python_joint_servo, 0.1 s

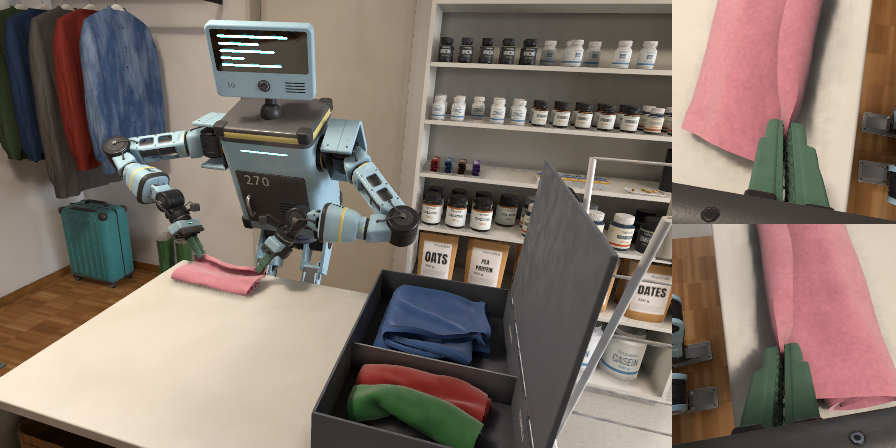R joints 101 67 -115 137 56 -29 164, 330 -146 858, 18 64 -75, 97 0 23, 4. L joints 70 50 -79 137 46 -60 171, 338 75 851, 21 -53 -82, -97 0 -25, 4. Torso joints 439. Base. Camera 1450 672 1467, -89 -28 -35, -32 95 4
right.servo_j([1.771, 1.177, -2.007, 2.399, 0.981, -0.502, 2.861])
right.gripper.move(0.004)
left.servo_j([1.226, 0.872, -1.377, 2.389, 0.799, -1.048, 2.988])
left.gripper.move(0.004)
torso.move(0.439)
base.move(0.000, 0.000, 0.000)

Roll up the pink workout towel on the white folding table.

right.servo_j([1.657, 1.176, -1.947, 2.373, 0.902, -0.491, 2.862])
right.gripper.move(0.002)
left.servo_j([1.134, 0.863, -1.339, 2.370, 0.736, -1.043, 2.952])
left.gripper.move(0.003)
